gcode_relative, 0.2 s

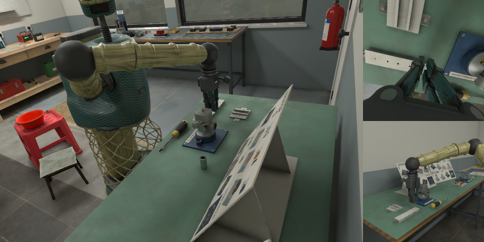R 665 -113 66, 0 0 -100, -8 -100 0, 8. Camera 1047 -978 574, -46 73 -51, 88 46 -13

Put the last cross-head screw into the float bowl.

G91 G1 X7.9 Y-25.2 Z36.5 A0.0 B-0.1 C-10.9 S6.7
